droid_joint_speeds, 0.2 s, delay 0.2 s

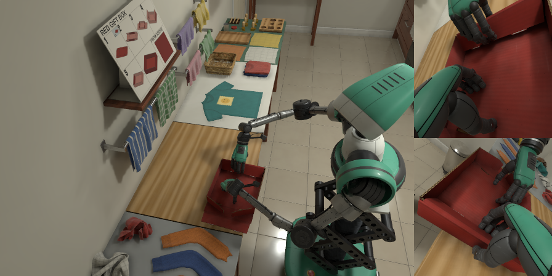R joints 64 34 -66 77 94 -66 -57, 531 -82 31, 0 0 -100, 6 100 0, 34, tips 15 25 124, 21 73 125, 4 75 125, -12 71 122, -28 72 109. L joints 40 22 -30 83 57 -74 -40, 550 93 17, 1 0 -100, -44 90 0, 61, tips 14 -7 124, 21 -82 125, 4 -83 125, -12 -85 122, -26 -83 111. Torso joints 255. Base. Camera 359 1027 1303, 22 -70 -68, -96 -26 -6

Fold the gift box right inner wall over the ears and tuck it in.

[-0.01, 0.03, 0.01, 0.02, 0.01, -0.01, -0.01, 0.68, 0.000, 0.000, 0.000, 0.000, 0.000, 0.000, 0.000, 0.000, 0.000, 0.000, 0.000, 0.000, 0.000, 0.000, 0.000, 0.00, 0.00, 0.00, 0.00, 0.00, 0.00, 0.00, 0.39, 0.000, 0.000, 0.000, 0.000, 0.000, 0.000, 0.000, 0.000, 0.000, 0.000, 0.000, 0.000, 0.000, 0.000, 0.000, 0.000, 0.000, 0.000, 0.00]
